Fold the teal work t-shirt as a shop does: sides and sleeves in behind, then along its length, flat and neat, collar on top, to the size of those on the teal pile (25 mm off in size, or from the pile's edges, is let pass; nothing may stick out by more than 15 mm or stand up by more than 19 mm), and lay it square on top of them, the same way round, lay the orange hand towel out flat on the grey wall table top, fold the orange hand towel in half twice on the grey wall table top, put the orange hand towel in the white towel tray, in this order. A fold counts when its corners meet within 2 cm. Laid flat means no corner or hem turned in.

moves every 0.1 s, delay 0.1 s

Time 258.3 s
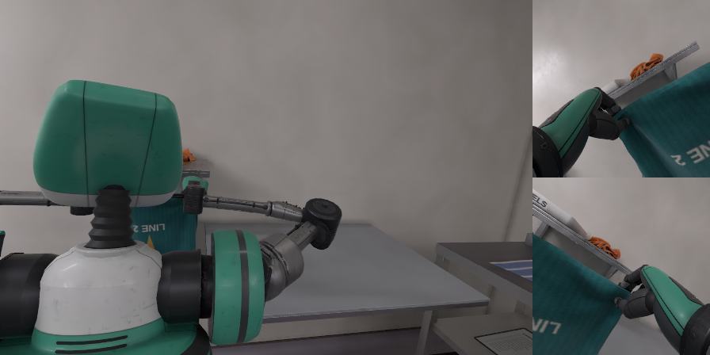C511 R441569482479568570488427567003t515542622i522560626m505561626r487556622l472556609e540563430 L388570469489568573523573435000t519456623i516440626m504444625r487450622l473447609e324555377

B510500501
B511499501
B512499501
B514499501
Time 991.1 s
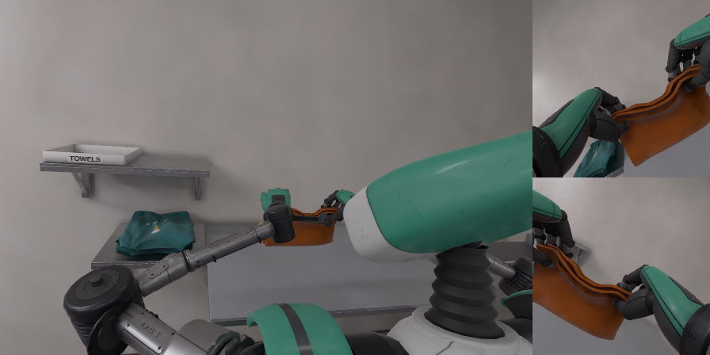C511 R551564457463566566478425563006t518537624i524558626m505559626r487552622l472553609e655578398 L515566448503565576508575435005t518461623i524441626m504440626r487447622l473446609e446577351

hold
hold
R500498499 L500499499
R500494499e498502500 L500495499e502504501
R500489498501500500500e496503499 L500489498e504505501
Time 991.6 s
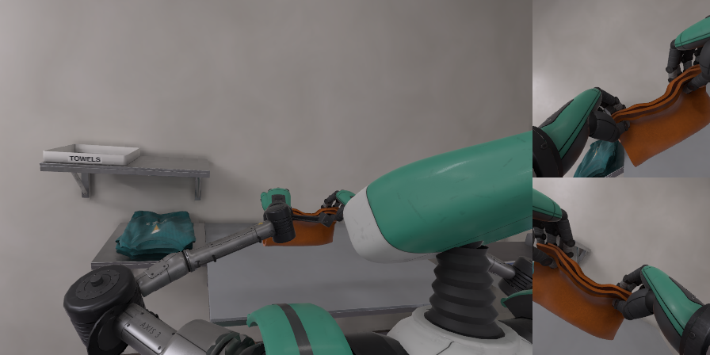C511 R551564457464566566478425563006t518537624i524558626m505559626r487552622l472553609e655578398 L515566448503565576508575435005t518461623i524441626m504440626r487447622l473446609e446577351

R500484498e495499496 L500483498e506500499
R500479498e494494494 L500479498e507494497
R501475498e494489493 L500475498e508489496
R500473498e493487494 L501473498e508488497
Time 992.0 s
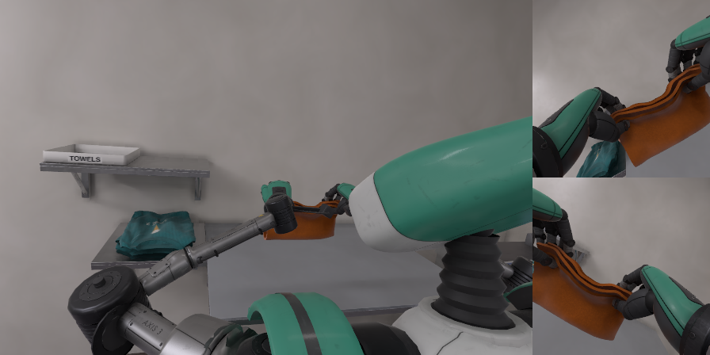C511 R552557457464565566478425562006t518537624i524558626m505559626r487552622l472553609e653578397 L515559447503565576508575435005t518461623i524441626m504440626r487447622l473446609e448577351

R500471499e492486495 L500472500e509487498
R500474500501500500500e494484494 L500475501e508485497
R500476500e495483494 L500476500501500500500e506484496
R500479500e496484494 L500478499e506484496
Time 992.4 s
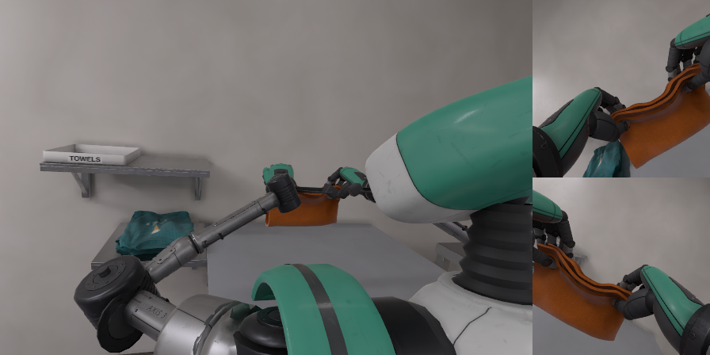C511 R552546456464565567478425562006t518537624i524558626m505559626r487552622l472553609e650572395 L515548447503566575507575434005t518461623i524441626m504440626r487447622l473446609e451571350

R500478499e495485495 L500479499e506485496
R500480500e496484494 L500479500e506484496
R500478500e496482494 L500478500e506483497
R500479500e496483495 L500479500e506483497
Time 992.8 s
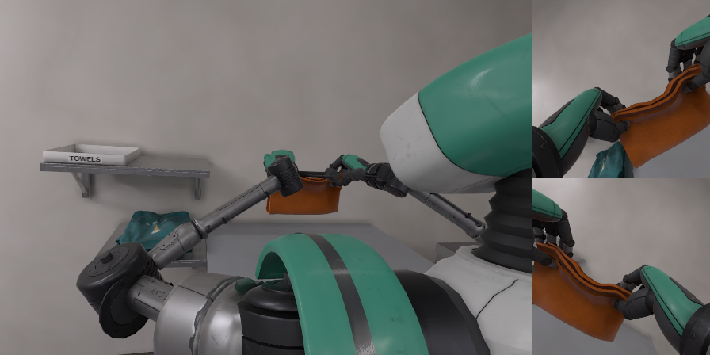C511 R552537456464565567478424562006t518537624i524558626m505559626r487552622l472553609e649565392 L515539447504565576507576435005t518461623i524441626m504440626r487447622l473446609e454565348

R500479500e496484495 L499480500e506484497
R500481500e496484495 L499480500e506484497
R500478500e495483495 L500479500e506483498
R500479500e495483496 L500479500500500500500e506483498
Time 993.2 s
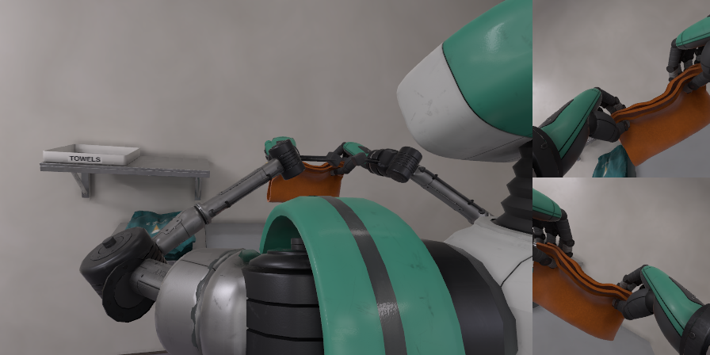C511 R552529457464565567478424562006t518537624i524558626m505559626r487552622l472553609e647558390 L515531447503565576507576435005t518461623i524441626m504440626r487447622l473446609e456558347

R500480500499500500500e496484496 L500480500e506484498
R500480500e495484496 L500480500e506485498
R499479500e495484496 L500479500e507484499
R499479500e495484496 L500478500e506483499
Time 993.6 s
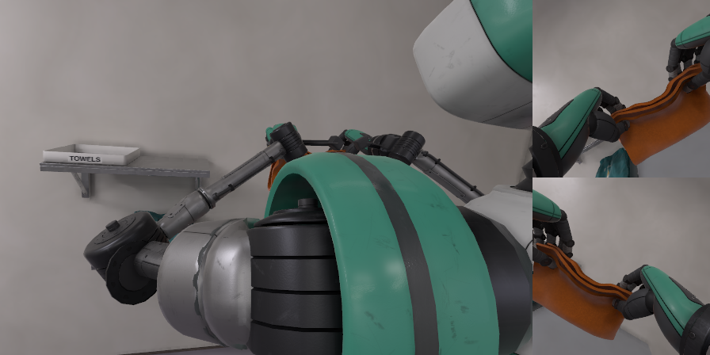C511 R552520457464565566478425562006t518537624i524558626m505559626r487552622l472553609e645552389 L515522447503565576507576435005t518461623i524441626m504440626r487447622l473446609e458552346

R500480500e496484496 L500480500499500500500e506484499
R500481500e496485496 L500481500e506485499
R500481500e496485496 L499481501e506486498
R500481500e495486496 L500481501e507486498
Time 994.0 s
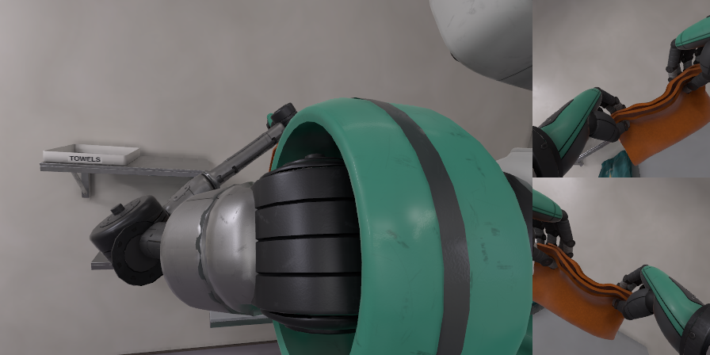C511 R552512457464565566478425562006t518537624i524558626m505559626r487552622l472553609e643545387 L515514447504566575507575434005t518461623i524441626m504440626r487447622l473446609e461545345

R500478500e494486496 L500479500e508486499
R500480500e493487496 L500480500e508488499
R500484500e494489495 L500484500e508490498
R500490500e493494495 L500490500e508495498
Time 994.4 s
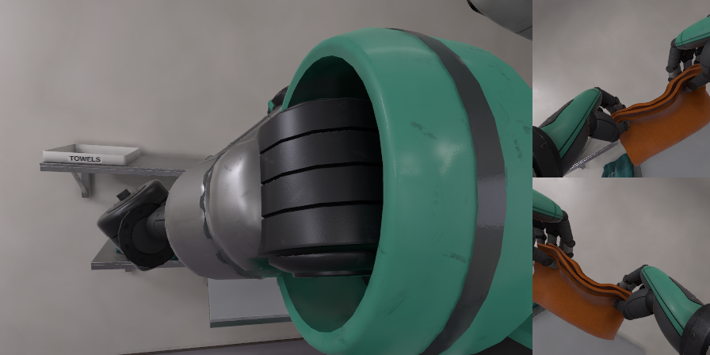C511 R552504457464565566478425562006t518537624i524558626m505559626r487552622l472553609e641539386 L515506447504566575507575434005t518461623i524441626m504440626r487447622l473446609e464540345

R500494500e493501496 L499494500e508501499
Re494505498 Le506505501
L500500500
hold
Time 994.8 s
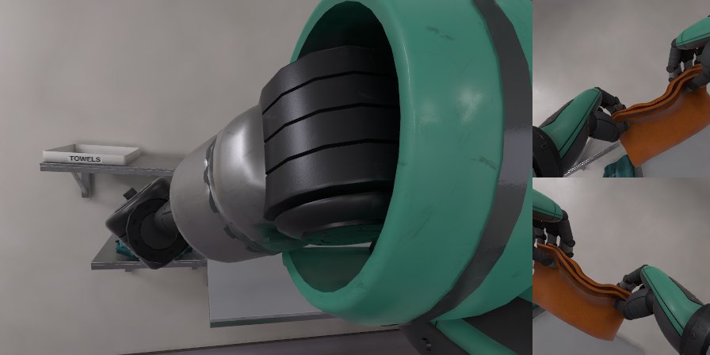C511 R552501457464566566478425562006t518537624i524558626m505559626r487552622l472553609e639539384 L515503447504566575507575434005t518461623i524441626m504440626r487447622l473446609e466539344

R500498500
hold
hold
hold
B502503500
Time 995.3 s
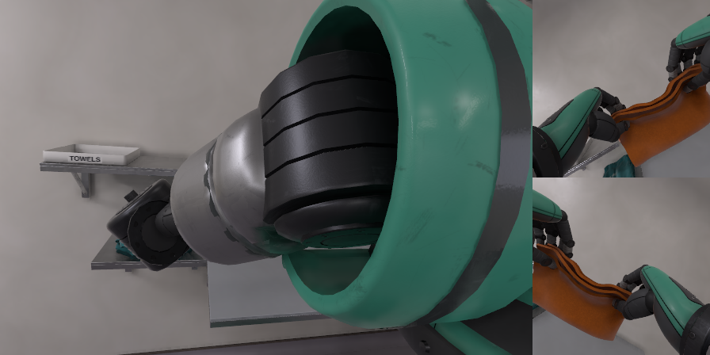C511 R552501457464565566478425562006t518537624i524558626m505559626r487552622l472553609e638539384 L515503447504566575507575434005t518461623i524441626m504440626r487447622l473446609e467540344

B505508500
B508513500
B511517500
R496500501 B515522500
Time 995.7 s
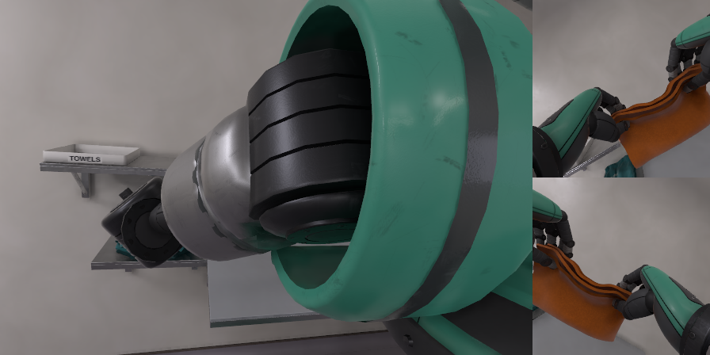C511 R548501458464565566479425562006t518537624i524558626m505559626r487552622l472553609e635539385 L512503449503565575507575434005t518461623i524441626m504440626r487447622l473446609e464540346

B519528500
B521532500
B524536501
B527540501
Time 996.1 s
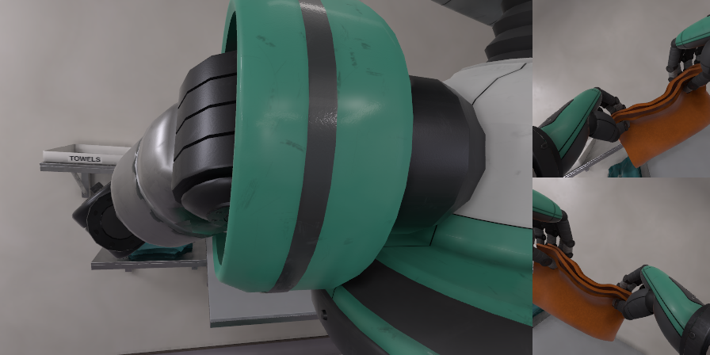C511 R535501464464565566479425562006t518537624i524558626m505559626r487552622l472553609e624539390 L498503454504566575507575434005t518461623i524441626m504440626r487447622l473446609e452540350

B530545500
B531548500
B534552501
B536555501
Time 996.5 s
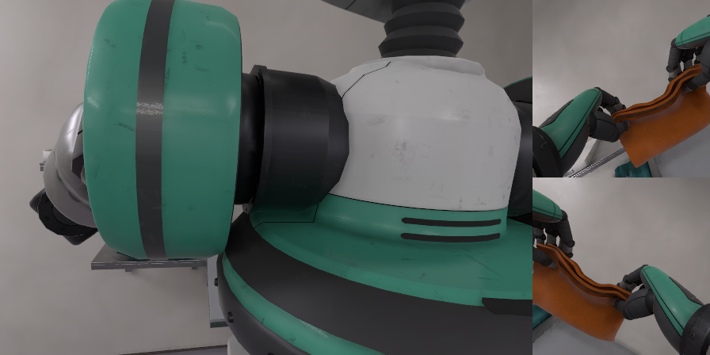C511 R514501471464565566478425562006t518537624i524558626m505559626r487552622l472553609e604539397 L478503462503566575507575434005t518461623i524441626m504440626r487447622l473446609e432540358

B538558500
B539560500
B541562500
B542563501
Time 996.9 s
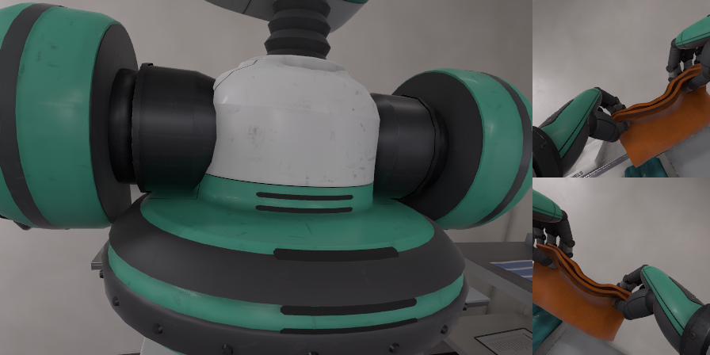C511 R488501481464565566478425562006t518537624i524558626m505559626r487552622l472553609e578539407 L451503471503566575507575434005t518461623i524441626m504440626r487447622l473446609e406540367

B543565501
B544566501
B544567500
B544567500
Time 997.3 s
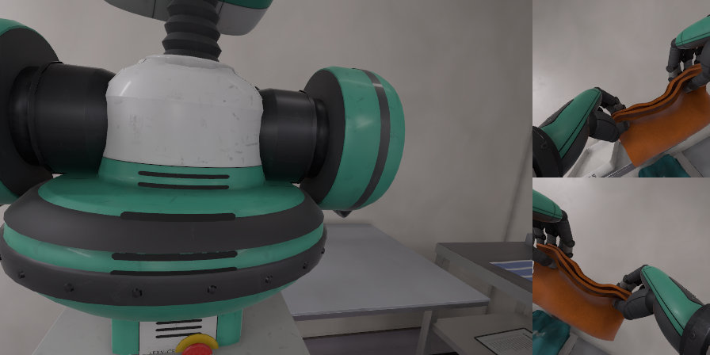C511 R458501493463565566478425562006t518537624i524558626m505559626r487552622l472553609e549539418 L421503483503566575508575434005t518461623i524441626m504440626r487447622l473446609e377540378

B544567500
B544566501
B543565501
B542563501
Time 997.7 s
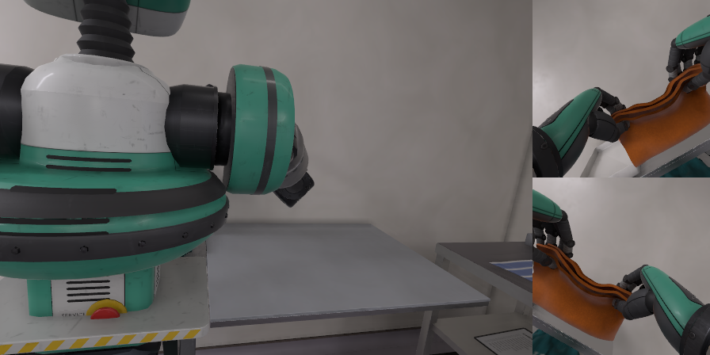C511 R427501504463565566478425562006t518537624i524558626m505559626r487552622l472553609e518539430 L390503494503566575508575434005t518461623i524441626m504440626r487447622l473446609e347540389

B540561500
B539560500
B538558500
B536555501
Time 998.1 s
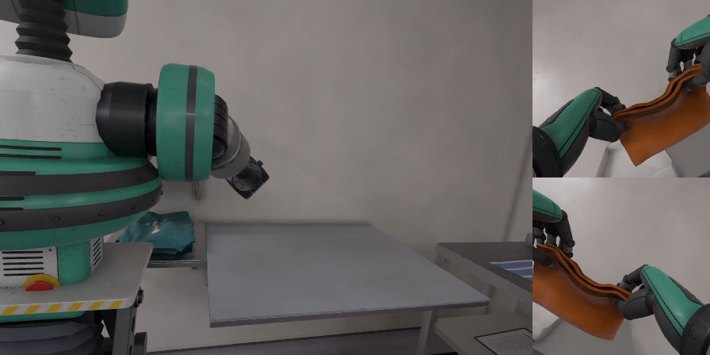C511 R399501514463565566478425562006t518537624i524558626m505559626r487552622l472553609e490539440 L363503504503566575508575434005t518461623i524441626m504440626r487447622l473446609e318540400

B534551501
B532548501
B529544500
B526540500
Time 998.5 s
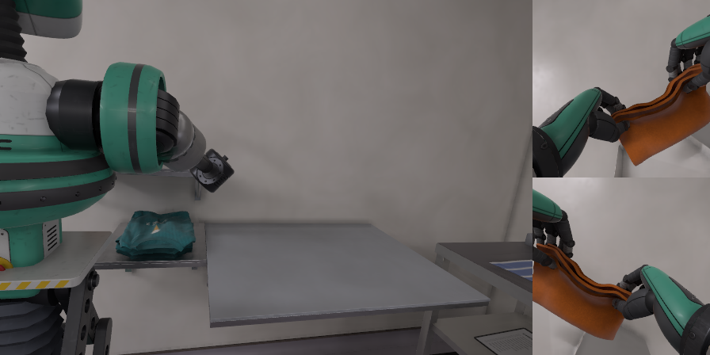C511 R375501523463566566478425562006t518537624i524558626m505559625r487552622l472553609e466539449 L339503513503566575508575434005t518461623i524441626m504440626r487447622l473446609e295540408

B524536500
B521531500
B518527500
B514522500
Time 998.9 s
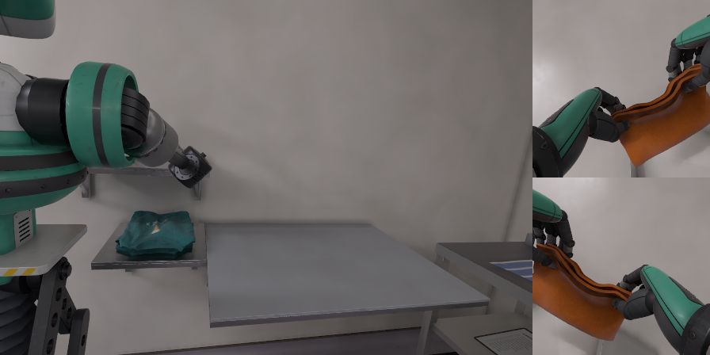C511 R360501529463566566478425562006t518537624i524558626m505559625r487552622l472553609e449539456 L323503519503566575508575434005t518461623i524441626m504440626r487447622l473446609e278540415

B511518500
B508512500
B505507501
hold
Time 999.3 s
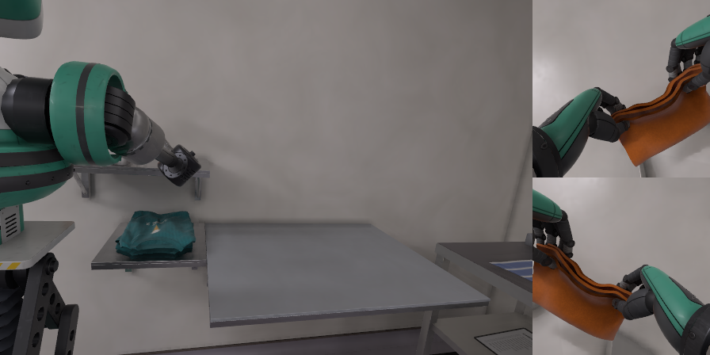C511 R352501531463566566478425562006t518537624i524558626m505559625r487552622l472553609e441539459 L316503521503566575508575434005t518461623i524441626m504440626r487447622l473446609e269540418

hold
hold
hold
hold
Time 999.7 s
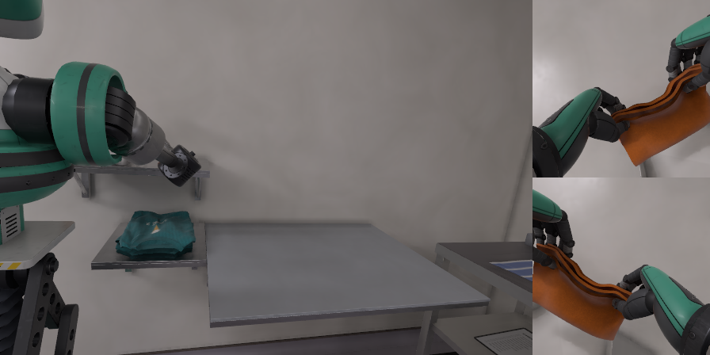C511 R353501531463565566478425562006t518537624i524558626m505559625r487552622l472553609e440539459 L316503521503566575508575434005t518461623i524441626m504440626r487447622l473446609e269540418

hold
hold
hold
hold
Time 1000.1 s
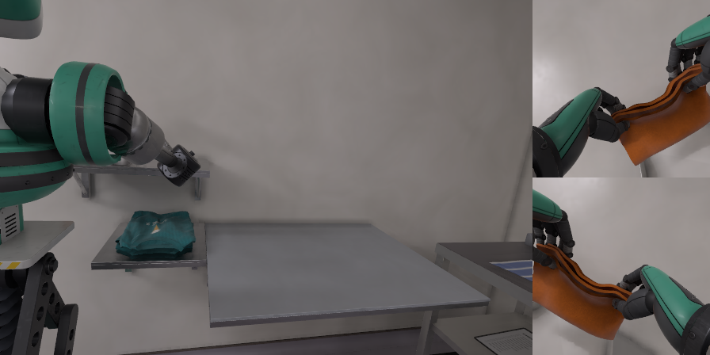C511 R352501531463565566478425562006t518537624i524558626m505559625r487552622l472553609e440539459 L316503521503566575508575434005t518461623i524441626m504440626r487447622l473446609e269540418

R500499501 L500499501
R499500503 L499500503
R499500506 L499500506
R499501509 L500501509
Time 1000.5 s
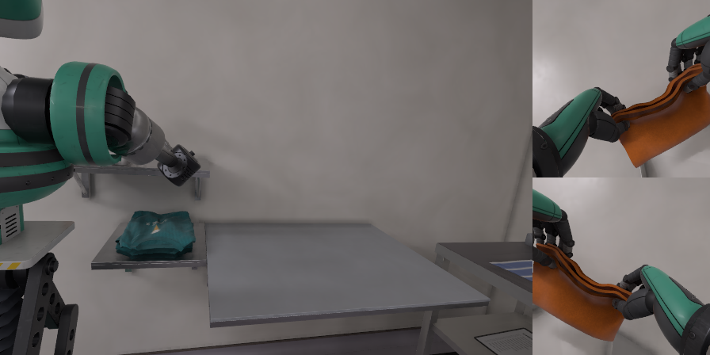C511 R352501532463565566478425562006t518537624i524558626m505559625r487552622l472553609e440539459 L316503522503566575508575434005t518461623i524441626m504440626r487447622l473446609e269539418

R499501512 L500501512
R499502514500501500500 L499502515
R498503515 L498503516
R498504516 L498504516
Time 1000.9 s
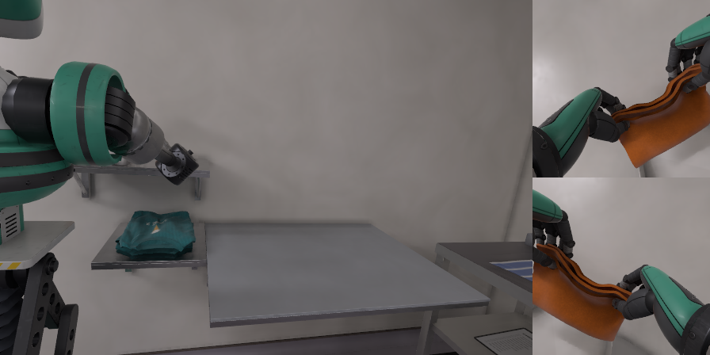C511 R352502537464566566478425562006t518537624i524558626m505559625r487552622l472553609e438538460 L315504527503566575508575434005t518461623i524441626m504440626r487447622l473446609e271539420

R498505516 L498505515
R499505515 L498505515
R499506514 L499505514500501500500
R499506514 L499506514
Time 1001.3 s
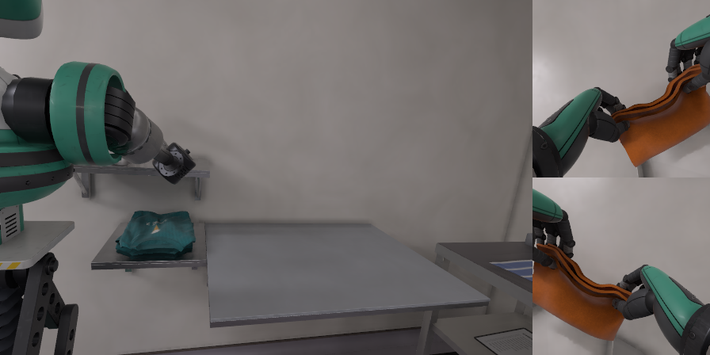C511 R351504544464566566478425563006t518537624i524558626m505559625r487552622l472553609e436538461 L314506534503566575508575434005t518461623i524441626m504440626r487447622l473446609e273539422

R498507514 L498508515
R498509515 L498509515
R498511515 L498510514
R498512514 L498511513
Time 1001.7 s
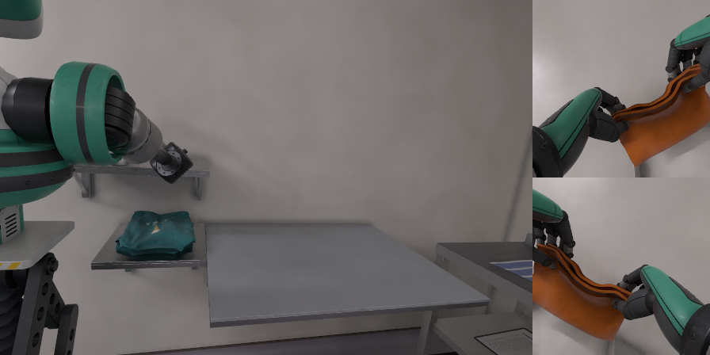C511 R350508550464566566478425562006t518537624i524558626m505559625r487552622l472553609e434538461 L313509540504566575507575434005t518461623i524441626m504440626r487447622l473446609e275538424

R498512512 L498513512
R499513510 L499513510
R499513507 L500514508
R499515505 L500514506
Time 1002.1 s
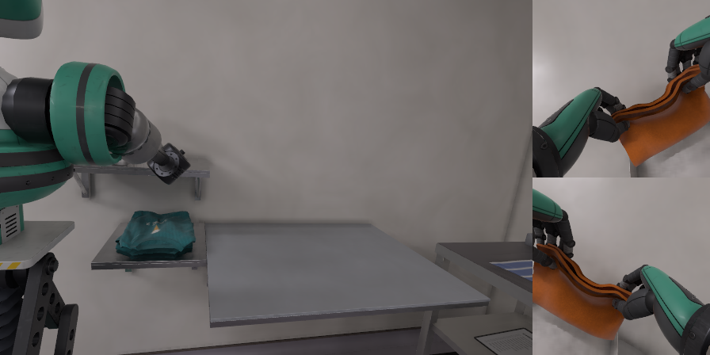C511 R349513555464566566478425563006t518537624i524557626m505558625r487552622l472553609e432539461 L313515545504566575508575434005t518461623i524441626m504440626r487447622l473446609e277539425

R500516504 L500516504
R500518503e502505497 L499517503e501505497
R500517502 L500518503e500505497
R501516502 L500517502
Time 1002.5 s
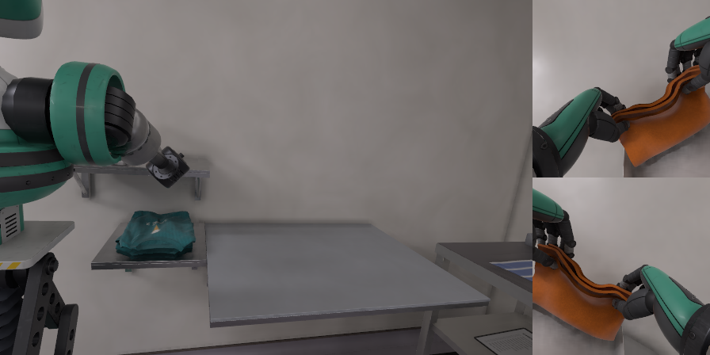C511 R349520557464566566478425562006t518537624i524557626m505558625r487552622l472553609e432541460 L312521547504566575508575434005t518461623i524441626m504440626r487447622l473446609e278542424

R501515499 L501514499
R501512495499500500500 L501511495
R502510490 L501510490499500500500
R502509487499500500500 L502509487
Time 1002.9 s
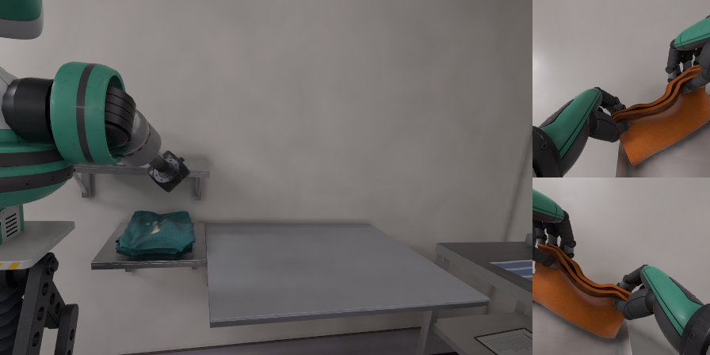C511 R349525556464566566478425563006t518537624i524557626m505558625r487552622l472553609e432544458 L313527546504566575508575434005t518461623i524441626m504440626r487447622l473446609e278544422

R503508486499500500500 L502509486498499499500
R503509486498500499500 L503509486
R503509488498500499500 L502509488498500500500
R502509490498500499500 L502509490
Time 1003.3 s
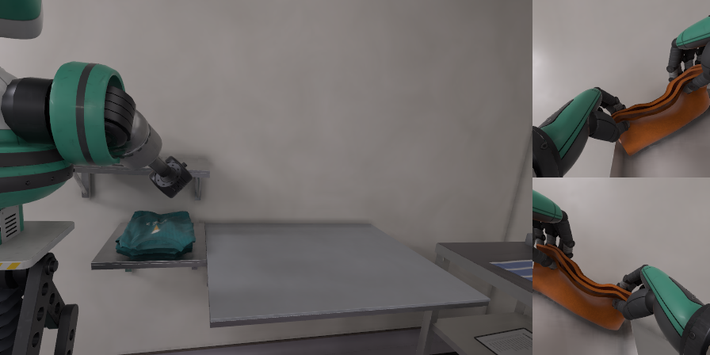C511 R350529551464567565478427564006t518537624i524557626m505558625r487552622l472553609e435547456 L314531540504567574509574433005t518461623i524441626m504440626r487447622l473446609e277548419

R502508492498500500500 L502508492498500500500
R501507493498500500500 L501507494
R501504496 L501504496498500499500
R500502497 L501503497
